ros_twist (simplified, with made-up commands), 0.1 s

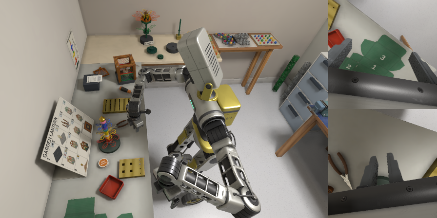R 404 -90 892, 0 0 -100, -42 91 0, 19. L 335 396 1140, 0 0 -100, -33 94 0, 110. Base. Camera 431 640 1925, -17 -63 -76, -98 20 5

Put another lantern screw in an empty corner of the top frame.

right_twist: {linear: {x: 0.001, y: 0.099, z: -0.005}, angular: {x: 0.00, y: 0.00, z: 0.31}}
right_gripper: {position: 0.019}
left_twist: {linear: {x: 0.000, y: 0.000, z: 0.000}, angular: {x: 0.00, y: 0.00, z: 0.00}}
left_gripper: {position: 0.110}
cmd_vel: {linear: {x: 0.000, y: 0.000}, angular: {z: 0.00}}
